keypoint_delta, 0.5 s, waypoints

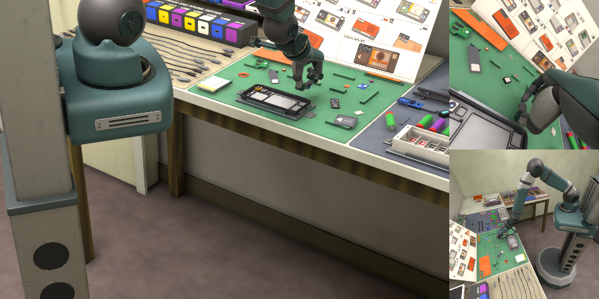R 205 741 1522, 7 100 4, 70 -8 71, 0, tips 18 35 106, 19 55 108, 7 44 64. Base. Camera 767, 0 51 86, 100 0 0

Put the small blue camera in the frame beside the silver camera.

R400506488526496535521489538t500503498i501497498m500500500 B500500500
